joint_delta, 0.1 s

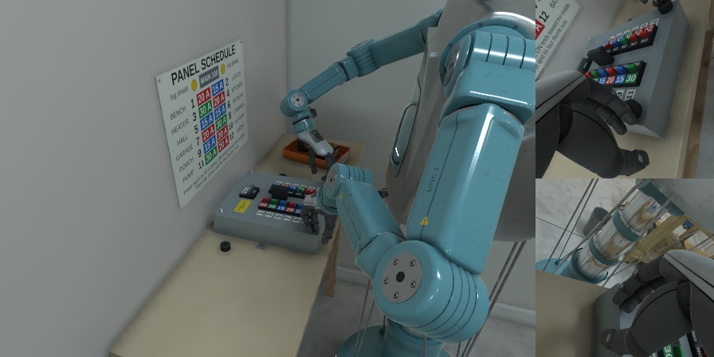R joints 64 33 -91 86 105 -78 -104, 341 -136 77, 0 0 -100, -87 49 0, 31, tips 15 23 124, 24 68 125, 6 69 125. L joints 10 55 -55 135 19 -56 29, 276 147 83, 0 0 -100, -75 66 0, 31, tips 15 -24 125, 24 -70 125, 6 -69 125. Torso joints 451. Base. Camera 137 806 631, 32 -80 -51, -94 -35 -3

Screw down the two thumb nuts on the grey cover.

R488534496560485515524501t500500500i500501500m500501500 L537491504465547507475501t500500500i500500500m500499500 B500500500
